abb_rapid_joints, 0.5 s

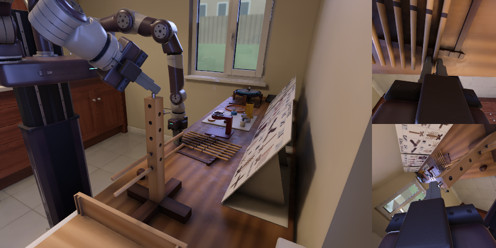R joints 7 52 7 73 -116 -64 159, 594 -76 370, 16 79 -59, -37 -51 -78, 0. L joints 16 76 15 83 -1 6 -19, 421 290 24, -1 0 -100, -8 -100 0, 16. Torso joints 890. Base. Camera 921 -453 469, -49 79 -37, 85 53 2
T_ROB_R: MoveAbsJ [7.4,52.1,7.4,73.5,-115.9,-63.7,159.4], vmax, fine, tool0;
T_ROB_R: g_MoveTo 0.0;
T_ROB_L: MoveAbsJ [15.7,76.0,14.9,83.3,-1.0,6.1,-19.1], vmax, fine, tool0;
T_ROB_L: g_MoveTo 15.7;
Set_torso [889.9];
Set_base [0.0,0.0,0.0];

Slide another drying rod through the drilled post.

T_ROB_R: MoveAbsJ [7.1,52.5,7.5,73.3,-116.4,-63.3,159.8], vmax, fine, tool0;
T_ROB_R: g_MoveTo 0.3;
T_ROB_L: MoveAbsJ [15.5,77.9,14.7,81.6,-2.7,6.0,-17.1], vmax, fine, tool0;
Set_base [0.0,-0.1,0.0];
